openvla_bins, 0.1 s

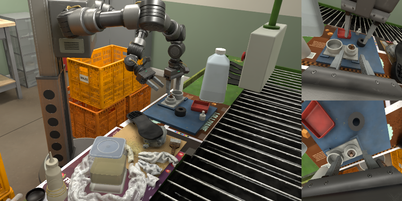R 114 -57 1280, -5 89 45, -70 29 -65, 64. L 44 -73 1330, 74 64 -22, -54 36 -76, 48. Base. Camera 1438, 5 -89 -46

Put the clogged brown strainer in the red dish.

127 129 131 128 126 127 148 128 128 128 128 128 128 111 128 128 128
